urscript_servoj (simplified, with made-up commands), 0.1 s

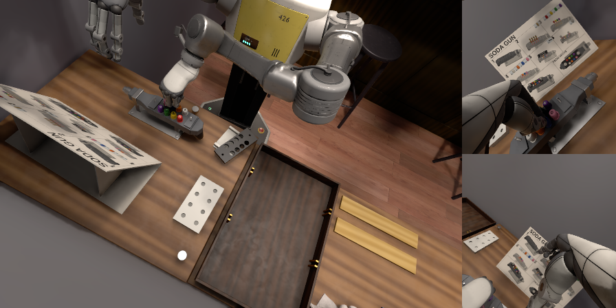R joints 89 80 -42 109 -91 98 -130, 514 -257 374, 0 0 -100, 100 0 0, 104, tips 9 -10 133, 25 112 135, 7 113 135, -11 113 131. L joints 103 18 -86 122 58 -86 115, 458 -187 125, 1 0 -100, -96 27 -1, 0, tips 17 -44 134, 19 -56 136, 7 -47 75, -11 -44 66. Torso joints 654. Base. Camera 882 40 766, -46 1 -89, -34 92 19
right: servoj([1.5592, 1.4034, -0.7260, 1.9066, -1.5886, 1.7177, -2.2694])
right: rq_move(0)
right: set_thumb([0.009, -0.010, 0.133])
right: set_index([0.025, 0.112, 0.135])
right: set_middle([0.007, 0.113, 0.135])
right: set_ring([-0.011, 0.113, 0.131])
left: servoj([1.7970, 0.3080, -1.5006, 2.1349, 1.0134, -1.5040, 2.0076])
left: rq_move(255)
left: set_thumb([0.017, -0.044, 0.134])
left: set_index([0.019, -0.056, 0.136])
left: set_middle([0.007, -0.047, 0.075])
left: set_ring([-0.011, -0.044, 0.066])
set_torso([0.654])
set_base([0.000, 0.000, 0.0000])

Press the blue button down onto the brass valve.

right: servoj([1.5582, 1.4041, -0.7260, 1.9010, -1.5884, 1.7167, -2.2747])
left: servoj([1.8008, 0.2998, -1.5272, 2.1276, 1.0097, -1.4812, 2.0185])
left: set_thumb([0.019, -0.053, 0.132])
left: set_index([0.020, -0.046, 0.132])
left: set_ring([-0.011, -0.044, 0.067])
set_torso([0.653])
